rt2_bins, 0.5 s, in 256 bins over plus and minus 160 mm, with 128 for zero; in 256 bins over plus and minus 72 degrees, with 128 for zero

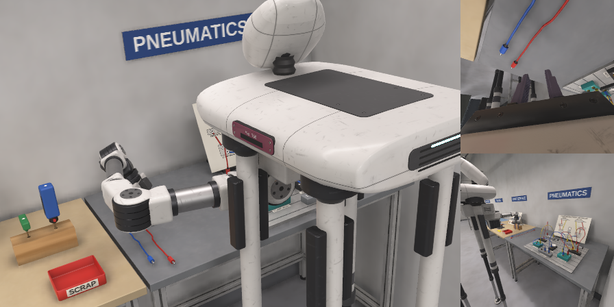R 596 200 124, -29 -36 -89, 77 -64 0, 31. Base. Camera -717 676 892, 79 -47 -39, -53 -85 -6

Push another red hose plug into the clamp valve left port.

0 67 136 91 111 144 56 182 128 128 128
